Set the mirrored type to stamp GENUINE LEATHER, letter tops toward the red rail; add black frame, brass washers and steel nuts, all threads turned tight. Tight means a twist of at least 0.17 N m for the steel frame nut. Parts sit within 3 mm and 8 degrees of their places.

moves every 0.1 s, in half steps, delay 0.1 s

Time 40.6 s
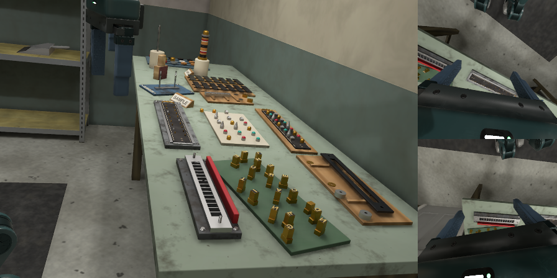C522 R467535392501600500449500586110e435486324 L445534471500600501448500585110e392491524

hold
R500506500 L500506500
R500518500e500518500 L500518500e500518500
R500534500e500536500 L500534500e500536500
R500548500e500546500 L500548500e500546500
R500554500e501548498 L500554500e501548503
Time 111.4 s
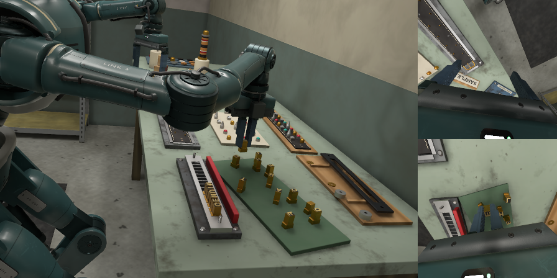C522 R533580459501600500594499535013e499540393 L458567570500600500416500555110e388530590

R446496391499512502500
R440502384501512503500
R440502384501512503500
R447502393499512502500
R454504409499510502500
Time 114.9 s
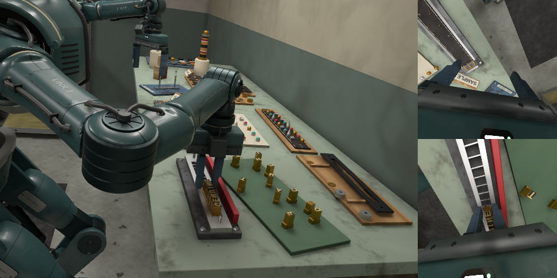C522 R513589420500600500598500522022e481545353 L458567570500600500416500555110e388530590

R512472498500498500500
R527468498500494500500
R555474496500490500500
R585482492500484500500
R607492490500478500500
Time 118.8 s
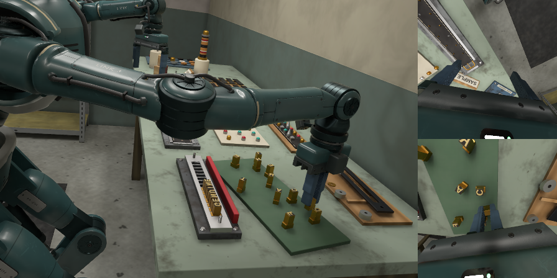C522 R566587416500600500583500556013e497538385 L458567570500600500416500555110e388530590

R450458508500510500500
R419470513500516500500
R393486516501522503500
R375494517501524503500
R368502519501526503500
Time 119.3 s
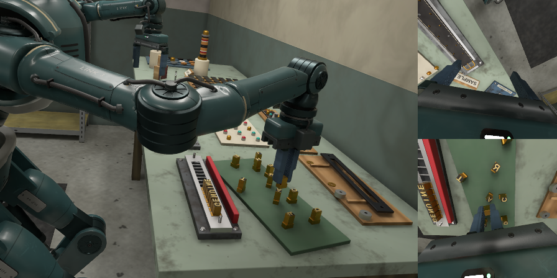C522 R544579419501600500591499542013e491540367 L458567570500600500416500555110e388530590

R372502520501526503500
R381502520501524503500
R395504517501522503500
R425506511501516503500
R455506506501510503500
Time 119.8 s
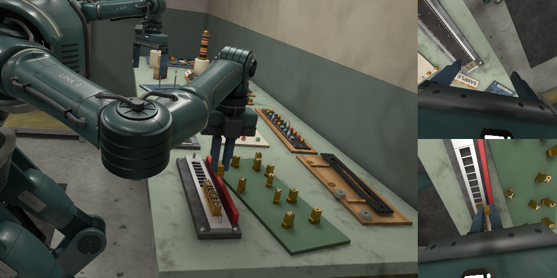C522 R515580423501600500597499523013e484542356 L458567570500600500416500555110e388530590

R477506504
hold
hold
hold
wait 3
R500506500498500499500
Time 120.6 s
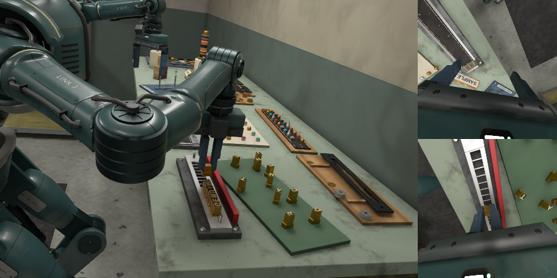C522 R512581423500600501598500521013e483543355 L458567570500600500416500555110e388530590

R499512502
R499518502
R500520500
R500520500
R501518503
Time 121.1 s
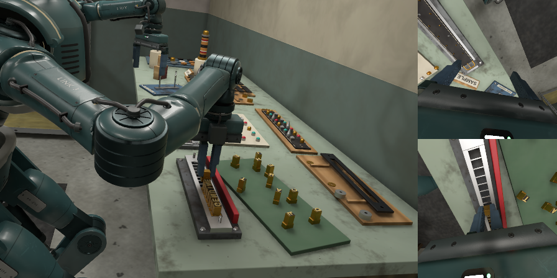C522 R512586424500600500598500521013e483545355 L458567570500600500416500555110e388530590

R500516500
R501512498
R501510498
R500508500
hold
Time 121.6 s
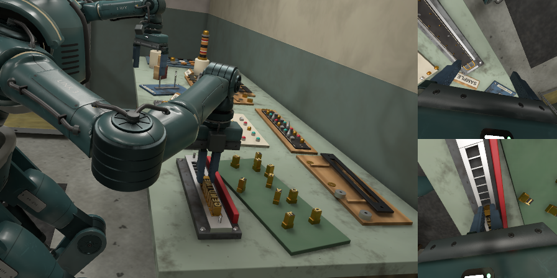C522 R513589424500600500598500521013e483546355 L458567570500600500416500555110e388530590

hold
hold
R500504500
R500506500500500500510
R500506500500500500509
hold
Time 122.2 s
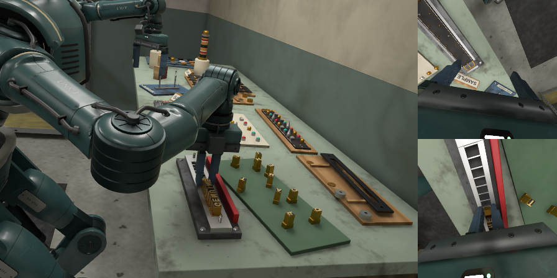C522 R513590424500600500598500521023e483546355 L458567570500600500416500555110e388530590

hold
R500498500
R500490500
R501482503500502500500e506484502
R507472509500510500500e511484511
R519464523500522500500e520488525
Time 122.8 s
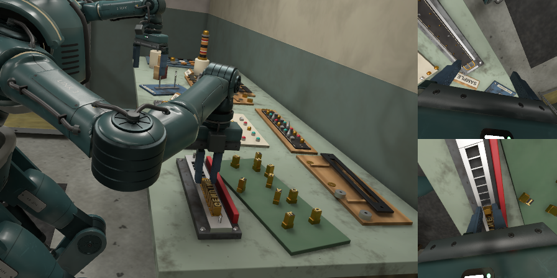C522 R513588424500600500598500520022e484544356 L458567570500600500416500555110e388530590

R537470547500546500500e535494553
R555482569500570500500e547496578
R571492588500590500500
R578500597498600499500
R580504602499604497500
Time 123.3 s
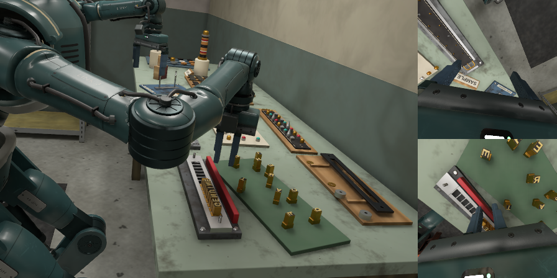C522 R526582441499600500592501462022e495543378 L458567570500600500416500555110e388530590

R580504602499604497500
R575504594501596498500
R567506582501586498500
R550508558499562497500
R531506536500538496500
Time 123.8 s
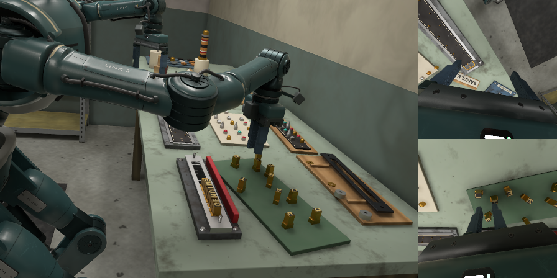C522 R545583465499600500531500405022e499540409 L458567570500600500416500555110e388530590

R515506517501518496500
R507504505501506498500
hold
hold
hold
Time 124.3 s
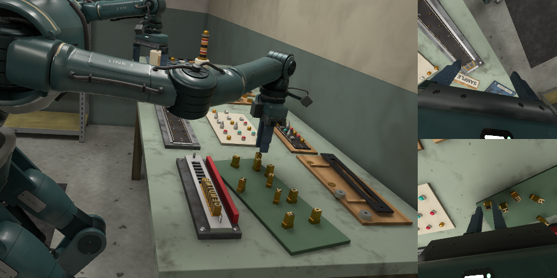C522 R548584468500600500519500402022e498539412 L458567570500600500416500555110e388530590

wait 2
R500502500
R498506499
R498512499
R498518499
R500522500
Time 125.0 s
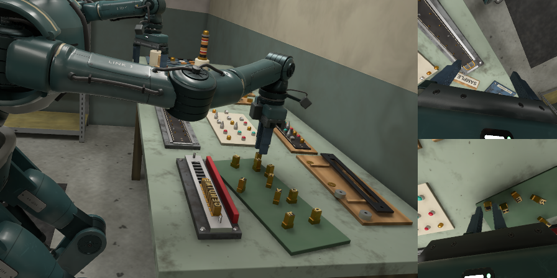C522 R547586468500600500519500402022e498541412 L458567570500600500416500555110e388530590

R500524500
R500520500
R500514500
hold
hold
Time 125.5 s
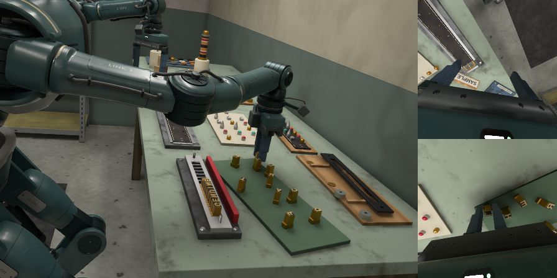C522 R547591468500600500519500402022e498543412 L458567570500600500416500555110e388530590

R500500500500500500486
hold
hold
hold
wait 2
R500490500
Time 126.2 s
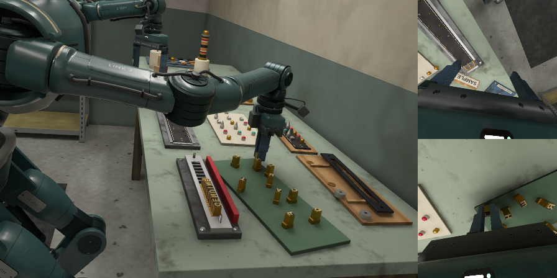C522 R547591468500600500520500402013e498543412 L458567570500600500416500555110e388530590

R498476499500498500500
R492462493500490500500
R484454481500480500500
R467456459500458500500
R448468441499434502500
